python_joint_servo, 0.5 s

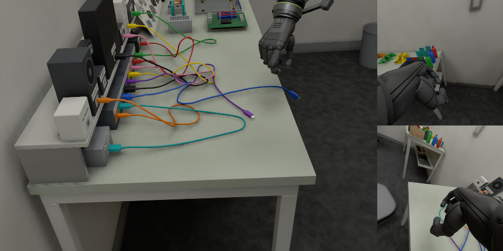R joints -58 25 60 104 97 -76 -67, 126 -495 909, -6 15 -99, 93 38 0, 16, tips 14 19 90, 14 59 91, 6 36 62, -8 34 55, -18 33 50. L joints 132 12 147 127 -70 -59 -120, 420 304 1042, 4 -50 -87, -100 -9 1, 4, tips 15 -27 91, 15 -51 92, 6 -36 62, -8 -34 56, -18 -33 50. Torso joints 822. Base. Camera 630 117 1317, -32 -75 -58, -90 43 -6
right.servo_j([-1.021, 0.435, 1.040, 1.824, 1.686, -1.321, -1.173])
right.gripper.move(0.016)
right.move_thumb(0.014, 0.019, 0.090)
right.move_index(0.014, 0.059, 0.091)
right.move_middle(0.006, 0.036, 0.062)
right.move_ring(-0.008, 0.034, 0.055)
right.move_little(-0.018, 0.033, 0.050)
left.servo_j([2.308, 0.218, 2.557, 2.213, -1.216, -1.022, -2.090])
left.gripper.move(0.004)
left.move_thumb(0.015, -0.027, 0.091)
left.move_index(0.015, -0.051, 0.092)
left.move_middle(0.006, -0.036, 0.062)
left.move_ring(-0.008, -0.034, 0.056)
left.move_little(-0.018, -0.033, 0.050)
torso.move(0.822)
base.move(0.000, 0.000, 0.000)

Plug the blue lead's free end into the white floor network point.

right.servo_j([-1.085, 0.591, 0.934, 1.360, 1.862, -1.397, -2.134])
right.move_index(0.014, 0.060, 0.091)
left.servo_j([2.307, 0.218, 2.558, 2.212, -1.215, -1.022, -2.091])
